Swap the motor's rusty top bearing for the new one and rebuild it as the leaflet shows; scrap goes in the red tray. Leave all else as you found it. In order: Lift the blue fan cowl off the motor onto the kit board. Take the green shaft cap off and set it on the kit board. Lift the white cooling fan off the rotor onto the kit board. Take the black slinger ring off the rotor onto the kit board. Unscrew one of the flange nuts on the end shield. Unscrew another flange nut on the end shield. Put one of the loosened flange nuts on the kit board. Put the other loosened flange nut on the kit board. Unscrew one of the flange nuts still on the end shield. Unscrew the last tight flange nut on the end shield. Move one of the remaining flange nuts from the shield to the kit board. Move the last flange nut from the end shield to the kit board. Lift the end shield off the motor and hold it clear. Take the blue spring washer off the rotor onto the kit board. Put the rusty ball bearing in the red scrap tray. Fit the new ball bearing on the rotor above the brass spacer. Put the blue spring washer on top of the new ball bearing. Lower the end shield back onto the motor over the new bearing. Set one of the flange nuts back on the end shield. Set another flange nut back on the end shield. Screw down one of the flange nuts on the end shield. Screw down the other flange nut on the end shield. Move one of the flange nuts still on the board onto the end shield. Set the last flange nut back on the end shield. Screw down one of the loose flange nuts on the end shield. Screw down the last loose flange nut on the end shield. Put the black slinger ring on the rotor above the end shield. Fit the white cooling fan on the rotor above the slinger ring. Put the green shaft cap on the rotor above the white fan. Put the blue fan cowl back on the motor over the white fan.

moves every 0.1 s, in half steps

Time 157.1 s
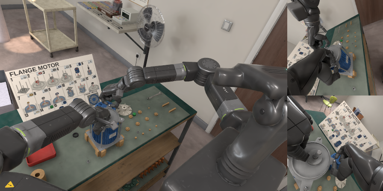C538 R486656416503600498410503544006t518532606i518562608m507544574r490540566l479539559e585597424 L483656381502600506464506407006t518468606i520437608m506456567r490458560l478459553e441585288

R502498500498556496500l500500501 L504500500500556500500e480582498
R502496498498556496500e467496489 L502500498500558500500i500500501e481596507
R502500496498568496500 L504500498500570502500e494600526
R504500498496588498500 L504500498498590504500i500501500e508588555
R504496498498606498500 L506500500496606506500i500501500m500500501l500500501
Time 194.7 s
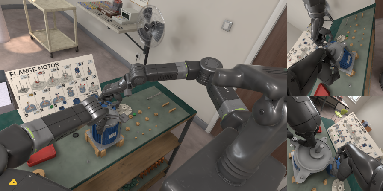C538 R486656416500600500402500521006t517532606i518562608m506543570r490541561l478540556e587596424 L483655381499600499487499401006t517468606i518438608m507456571r490458560l478460555e441588291

R502498498500572500500r500499505l500500502 L502500500500572500500
R502496498500574500500r500500502 L504498500502572498500m500500501r500500502l501500502e486574503
R504498498500574500500m500501502r500500502e473490492 L504498500500574500500e487598515
R504498498500586500500l500500502 L502500498500586500500r500500502e499614536
R504498498500600498500m500500501 L504500498500600500500m500500501r500500502l500500501e514594557
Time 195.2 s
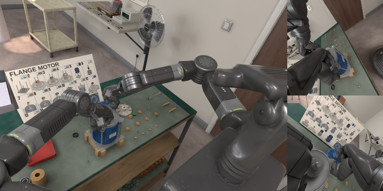C538 R487655416500600499437500577006t517532606i518562608m506544574r490540565l478540558e578593421 L483655382499600500428499430006t518468606i518438608m506457573r490458563l478460557e439606294

R504498496500612498500 L504500498500612500500l500500501
R504498494500618498500l501499501 L506498498500618500500r500500502
R504498494502588498500 L506496498500588500500r500501501l500500501
R504500494500542498500 L506498500500542502500r500501501
R504498496 L504496498500510502500r500501501
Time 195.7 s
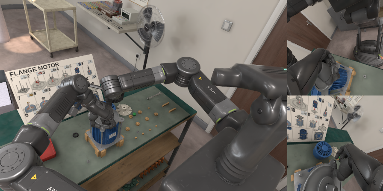C538 R487656416500600500509500600006t517532606i518562608m506543574r490540566l479539560e560594413 L484656382500600500400500500006t518468606i518438608m506457573r490459565l478460559e445615310

Lm500500501l501501501
L502498498
Rt500503500i500497500 Lt500496500i500504500
Rt500505500i500495500 Lt500495500i501505500
Lt500496500i501505500
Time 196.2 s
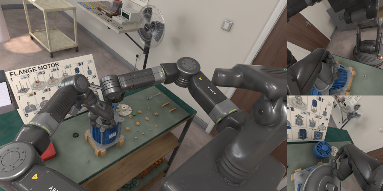C538 R487655416500600500509500600002t517534606i518560608m506543574r490540566l479539560e560595413 L484655381500600500400500501002t518466606i518440608m506457574r490460566l479461560e446615311

Rt501501500i501495500 Lt500502500i501505500m500499500
Rt501497500i501495500 Li500501500
Rt500499499i500499499l500500499 Lt500500498i500502498m500500499r500500499l500500499
Rt500501498i500498498m500500497r500500497l500500498 Lt500497498i500502498m500500497r500500497l500500497
Rt500502499l501500497 Li500503499
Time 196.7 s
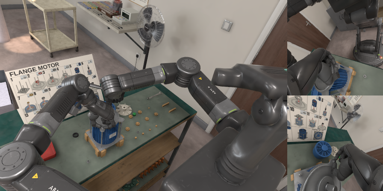C538 R487655416500600499509501600001t517534605i519556607m506543573r490540565l479539559e560595413 L484656381500600500400500501001t517466605i519444607m506457573r490460565l479461558e446615311

R502498498502486500500t500503499i500497499m500500497r500500497e512492505 L500498498500486502500m500500497r500500497l501500497
R500498502500442500500t500502500m500500497r500500497l501500497 L500498500500442502500i500503499m500500497r500500497l501499498e478492454
R500498502500402500500m500500497r500500497 L498500500500402502500m500500497l500499498
R502498502500390502500m500500497e589502543 L498500498500390500500m500500497r500499498l500499498e466480417
R500500502500396502500m500500497r500501498l500501499 L498500498502396500500m500500497r500499498e476464428
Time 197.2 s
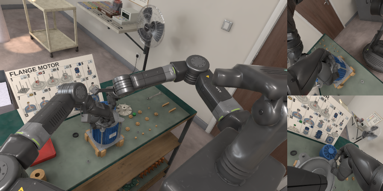C538 R487655416501600500456500590000t517535606i519556607m506543568r490540561l479539555e572593419 L483655382499600499415498448000t516465605i519444607m506456568r490460561l479460555e440612299

R500500500500404500500m500501498 L498500498502404500500
R500500500500410500500e559506519 L500498496502412498500
R500500500500414502500t501503499r499501499l500501499 L502500496502416498500
R500500500498418502500 L502500496502416500500e499490492
R500500500498420502500 L502500496502418502500
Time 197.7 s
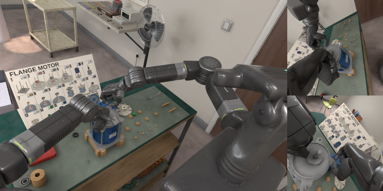C538 R486655416501600500405501531000t518535606i519556607m506544566r490541559l479541554e586595424 L482655381500600500476499403000t516465605i519444608m506456566r490459559l479460554e438604290

R500500500498420502500 L502500498500418500500
R500500498500420502500e496538502 L502500498500420500500
R500500498500420500500 L502500498500420502500
R500500498500420500500e466538495 L502502498500420502500
R500500498500412500500 L502502498500412502500
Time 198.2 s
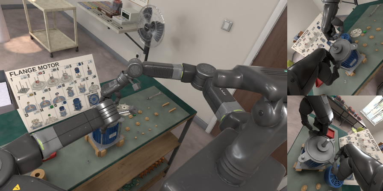C538 R486655416501600500407500463000t518535606i519556607m506544566r490542559l479541554e584605425 L482655380500600500545500411000t516465605i519444608m506456566r490459559l479460554e441603299

R500500496500402500500 L504502498500402502500
R500502496500394500500 L504502498500396502500e547488594
R500502496500392500500 L506502498500392502500e557452591
R502500494500396500500 L504500498500394502500t502499500r500499499e568420582
R502498494500430500500 L504498498498428502500e552432552
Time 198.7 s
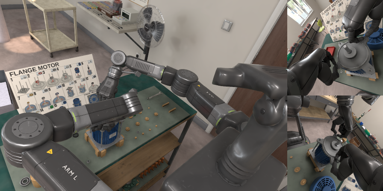C538 R485655415500600499472499404000t518535605i519556607m506544566r490542559l479541554e560610415 L483655380500600501598500480000t516465605i519444608m506456566r490459559l479460554e453594320

R502498496502470498500 Le528460522
R502496498 L502496500
R502494498 L502494500500498500500e508482503
R502492498 L500492498t501498500i501504498e510474501
R502490498500500500500 L502490498e508474499
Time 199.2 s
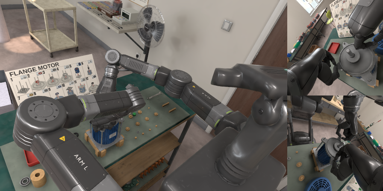C538 R485655415500600500485500401000t518535606i519556607m506544566r490542559l479541554e556609412 L483654380500600500600500494000t518465606i519444608m506456566r490458559l479460554e457587323

R504488498 L502490498e508478499
R502486498 L502488498t500497499e508478499
R502486498 L502486498
R502486498 L502484498
R502490498
